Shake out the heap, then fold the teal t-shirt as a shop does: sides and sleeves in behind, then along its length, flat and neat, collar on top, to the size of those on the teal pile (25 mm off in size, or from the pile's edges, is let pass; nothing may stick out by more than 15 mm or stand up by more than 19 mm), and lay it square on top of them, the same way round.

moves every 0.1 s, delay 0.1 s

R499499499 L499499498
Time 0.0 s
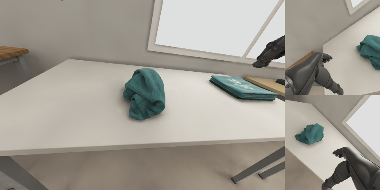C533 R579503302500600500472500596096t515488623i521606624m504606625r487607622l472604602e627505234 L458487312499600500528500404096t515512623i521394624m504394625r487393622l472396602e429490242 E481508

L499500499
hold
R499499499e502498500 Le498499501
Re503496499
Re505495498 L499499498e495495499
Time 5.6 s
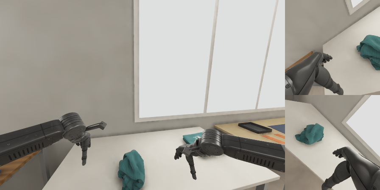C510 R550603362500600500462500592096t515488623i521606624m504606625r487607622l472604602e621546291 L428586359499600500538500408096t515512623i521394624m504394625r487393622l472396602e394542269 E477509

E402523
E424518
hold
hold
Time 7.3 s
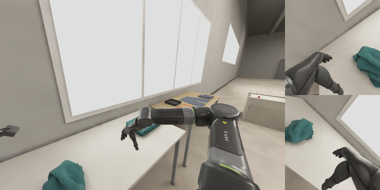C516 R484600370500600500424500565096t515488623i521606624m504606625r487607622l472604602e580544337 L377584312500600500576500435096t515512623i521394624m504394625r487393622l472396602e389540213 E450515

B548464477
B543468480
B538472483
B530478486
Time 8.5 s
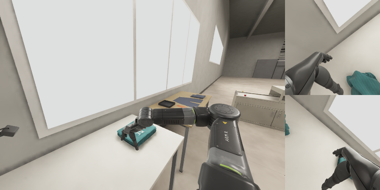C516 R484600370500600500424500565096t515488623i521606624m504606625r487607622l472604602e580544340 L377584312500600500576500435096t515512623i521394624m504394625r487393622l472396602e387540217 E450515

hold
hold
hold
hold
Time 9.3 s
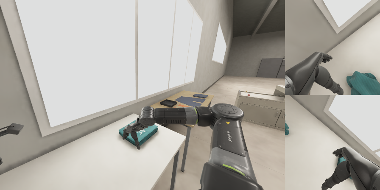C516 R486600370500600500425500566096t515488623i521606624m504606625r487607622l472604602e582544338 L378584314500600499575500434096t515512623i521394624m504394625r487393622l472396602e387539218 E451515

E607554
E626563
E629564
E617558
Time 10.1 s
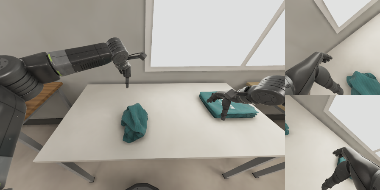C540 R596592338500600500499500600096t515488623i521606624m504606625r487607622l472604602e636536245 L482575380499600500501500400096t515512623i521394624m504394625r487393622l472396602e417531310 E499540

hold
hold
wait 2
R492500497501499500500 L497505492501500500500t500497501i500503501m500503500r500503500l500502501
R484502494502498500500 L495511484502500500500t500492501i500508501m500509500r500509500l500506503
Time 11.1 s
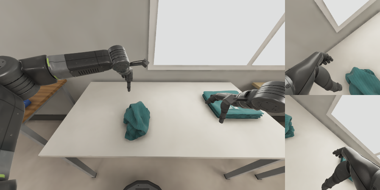C541 R588594334499600504496496600096t515488623i521606624m504606625r487607622l472604602e636537244 L482582372499600505499505400079t515500624i521406626m504406625r488405622l472403606e410534309 E500540

R463509488505495501500 L491528464505500499500t500497500i500503500m500504500e480509491
R463509488505495501500 L490528464505500500500t500488500i500506500m500504500
R463509488505495500500 L490529464504500500500t500504499i500497499l500501501
R463508489506495500500 L490528464505500500500i500499500m500501500l500501501
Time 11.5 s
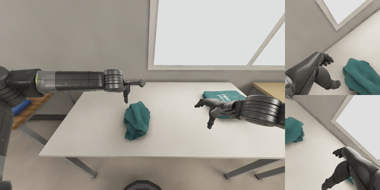C541 R576598330498599511490489599096t515488623i521606624m504606625r487607622l472604602e635534248 L479592360500599512499512401066t515492625i521412626m504409625r488410622l473408608e402538306 E500540

R468507491505495501500 L490529465505500500500l500501500
R480504494 L490527467505500500500i500501500
R492501498 L494517478
Ll500501501
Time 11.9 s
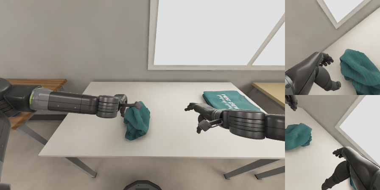C541 R562601326496598518483482597096t515488623i521606624m504606625r487607622l472604602e633531256 L475605345500598520499520402069t515495624i521411626m504411625r488410622l473409608e397545303 E500540

hold
hold
L499499500l500499500
Le501497500
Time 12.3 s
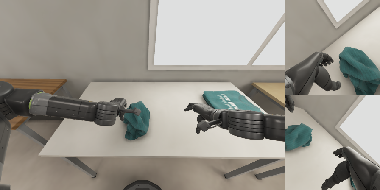C541 R562601326496598518483482597096t515488623i521606624m504606625r487607622l472604602e632531257 L474607343500598520499520402069t515495624i521411626m504411625r488410622l473410609e397547303 E500540

hold
hold
L499504498501504500500t500496500i500502500m500503500r500503500l500503501
L499508496502507499500t500491500i500508500m500508500r500508500l500508500
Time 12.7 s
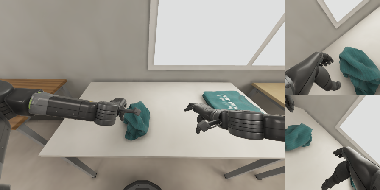C541 R562601326496598518483482597096t515488623i521606624m504606625r487607622l472604602e633531257 L474607343500598520499520402069t515495624i521411626m504411625r488410622l473409609e397546303 E500540

L499513494503511499500t500487500i500511500m500512500r500512500l500511500
L499516493504514498500t500489500i500511500m500512500r500512500l500509499
L499518493505516498500t500496500i500501500m500501500r500505500l500503500
L499519492505517498500t501486498i500506499m500503499r500504500l500502500e482512484
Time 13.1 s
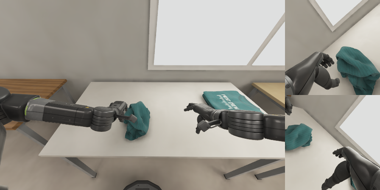C541 R562601326496598518483482597096t515488623i521606624m504606625r487607622l472604602e632531257 L475611341504597524486524404047t515484624i521421626m504422625r488422622l473421609e392550300 E500540

L499519492504516498500t500499500i500503500m500502500
L499518492504516498500t500494499i500506499m500504499
L499519492504516498500t501486497i500511498m500507499
L499519492505516497500t500503500i500499500m500501500
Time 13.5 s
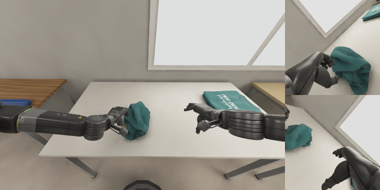C541 R562601326496598518483482597096t515488623i521606624m504606625r487607622l472604602e633531257 L475619338513595528466530411037t515478624i521426625m504425625r488425622l473423609e386555294 E500540

L499519493505516497500t499507501i500497501m500499501
L499519493504516498500
L499519493504516498500
L500518492504516498500e492510488
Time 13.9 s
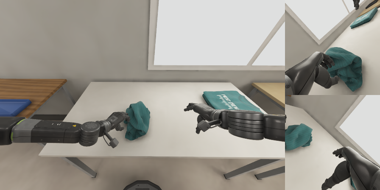C541 R562601326496598518483482597096t515488623i521606624m504606625r487607622l472604602e633531257 L475627335522593530448537423038t515479624i521426625m504426625r488425622l473423609e381560288 E500540

L500514494504513498500e494509490
L499511496503510498500
L499506498
hold
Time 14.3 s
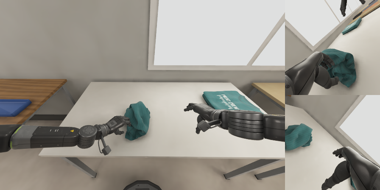C541 R562601326496598518483482597096t515488623i521606624m504606625r487607622l472604602e633531257 L476633333529591530436542436040t515480624i521426625m504426625r488425622l473423609e378565283 E500540

L500499500500500500500
hold
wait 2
L501504500t500497500i500503500m500503500r500503500l500503500
L502509500t501496500i500502500m500501500r500504500l500504500
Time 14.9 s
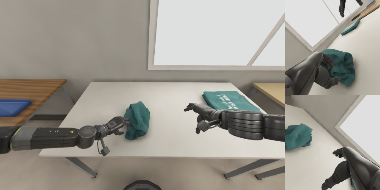C541 R562601326496598518483482597096t515488623i521606624m504606625r487607622l472604602e633531257 L476634333530591530435542437039t515480624i521426625m504426625r488425622l473423609e378565283 E500540

L504514500t501487498i500507499m500504499
L506517501t500500501i500501500m500501500
L507519503t500493499i500505499m500504499
L508519505t499504501i500499500m500501500
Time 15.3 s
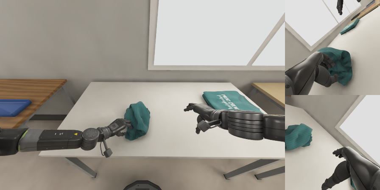C541 R562601326496598518483482597096t515488623i521606624m504606625r487607622l472604602e633531257 L477639333530591529435542437027t516472623i521431625m504429625r488429622l473427609e379570284 E500540

L507514506
L505510505
L502504504t500502500
hold
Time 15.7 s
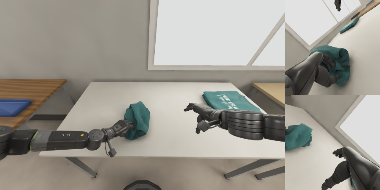C541 R562601326496598518483482597096t515488623i521606624m504606625r487607622l472604602e633531257 L480645335530591529435542437030t515476624i521430625m504430625r488429622l473427609e383575286 E500540

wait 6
Lt500496500i500503500m500504500r500505500l500505500
hold
Lt500496500i500503500m500504500r500505500l500505500
Lt500496500i500503500m500504500r500505500l500505500
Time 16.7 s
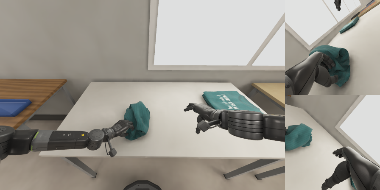C541 R562601326496598518483482597096t515488623i521606624m504606625r487607622l472604602e633531257 L480645335530591530435542437028t515475624i521432625m504432625r488432622l473429609e383575286 E500540

Li500503500m500504500r500505500l500505500
Lt500497500i500503500m500504500r500505500l500505500
Lt500497500i500504500m500504500r500505500l500505500
Lt500497500m500504500r500505500l500505500
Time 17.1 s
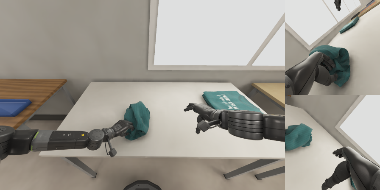C541 R562601326496598518483482597096t515488623i521606624m504606625r487607622l472604602e633531257 L480645335530591530435542437018t515470624i521436625m504438625r488439622l473436609e383575286 E500540

Lt500496500i500504500m500504500r500505500l500505500
Lt500496500i500504500m500504500r500505500l500505500
Lt500496500i500504500m500504500r500505500l500505500
Lt500496500i500504500m500504500r500505500l500505500
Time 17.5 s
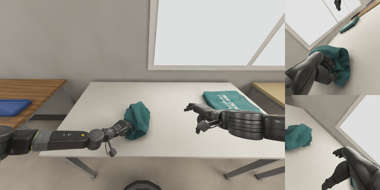C541 R562601326496598518483482597096t515488623i521606624m504606625r487607622l472604602e633531257 L480645335530591530435542437009t515466624i521440625m504442625r488445622l472442609e383575286 E500540

Lt500496500i500504500m500504500r500505500l500505500
Lt500496500i500504500m500504500r500505500l500505500
Lt500496500i500504500m500505500l500504500
Lt500496500i500504500m500505500
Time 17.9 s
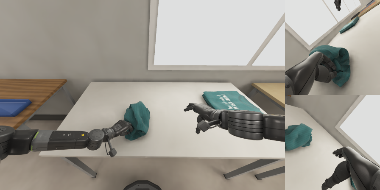C541 R562601326496598518483482597096t515488623i521606624m504606625r487607622l472604602e633531257 L480645335530591530435542437000t515461624i521445625m504447625r488451622l472448609e383575286 E500540

Lt500496500i500505500m500505500
Lt500495500i500505499
Lt500494500i500506499
Li500504499m500501499
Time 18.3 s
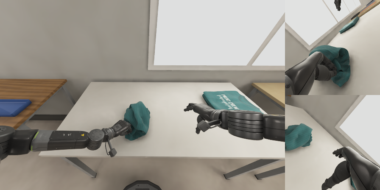C541 R562601326496598518483482597096t515488623i521606624m504606625r487607622l472604602e633531257 L480645335530591530435542437000t515459625i521448626m504452626r488453622l472451609e383575286 E500540

Lt501485494i499509497m500505498
Lt503471488i498517493m501508496
Lt504463481i497522489m501511494
Li498522489
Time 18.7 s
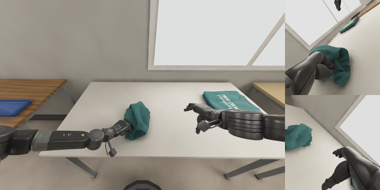C541 R562601326496598518483482597096t515488623i521606624m504606625r487607622l472604602e633531257 L480645335530591530435542437000t514456625i521449626m504453626r488453622l472451609e383575286 E500540

hold
hold
hold
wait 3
L498493499e499492502
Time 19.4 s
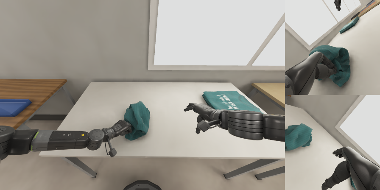C541 R562601326496598518483482597096t515488623i521606624m504606625r487607622l472604602e633531257 L480645335530591530435542437000t516455625i522449626m507453626r488453622l472451609e383575286 E500540

L497486500
L495477500
L494472500t504465482i497522489
L493468500
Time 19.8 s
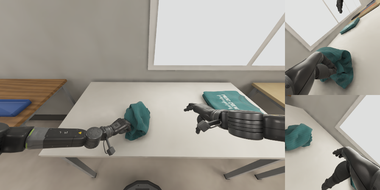C541 R562601326496598518483482597096t515488623i521606624m504606625r487607622l472604602e633531257 L479641335530591530435542437000t516455625i522449626m507453626r488453622l472451609e382571286 E500540

L494468500
L493468500t499502499i499501499m497497499r500496500l500496500
L494470500e495473497
L495475500i499502499e496477497
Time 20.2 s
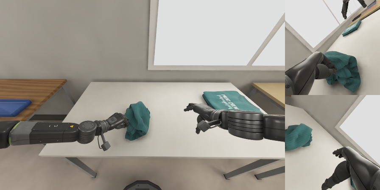C541 R562601326496598518483482597096t515488623i521606624m504606625r487607622l472604602e633531257 L476627335530591530435542437000t515456625i522447626m505451625r488451622l472449609e378562285 E500540

L496481500t501484493i499511496m499503498
L498489500t501486495i499509497m500503499
Lt501495499i500504499m500501500
L500499500t501499499i500503499m501500500
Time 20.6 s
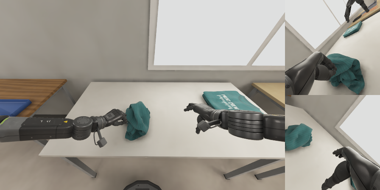C541 R562601326496598518483482597096t515488623i521606624m504606625r487607622l472604602e633531257 L475620336530591530435542437000t514455624i521448626m504450625r488449622l472447609e377554283 E500540

Li500503499
Lt500498499
Lt500497499
L500499500500499500500t500499500i500500499m499498501r500498500l500498500
L500499500499496500500t500512501i501488502m499486502r500491501l497489502
L500500499497492500500t500529501i502474501m499475501r499473501l499476502
